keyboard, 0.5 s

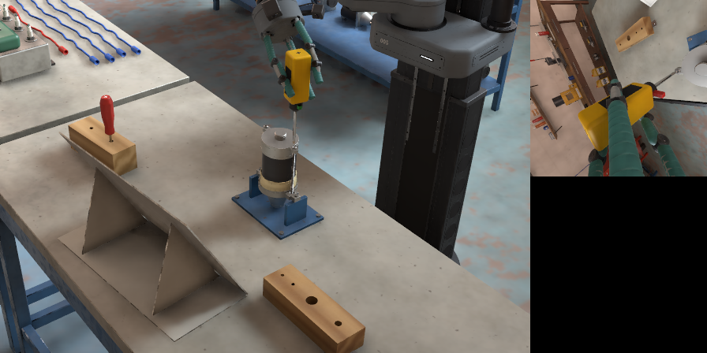R 102 791 1457, 35 54 -77, -64 73 23, 59. Base. Camera 1953, 1 57 82, 100 -2 0

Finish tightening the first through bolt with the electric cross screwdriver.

> a22 r19 w26 e1 x9
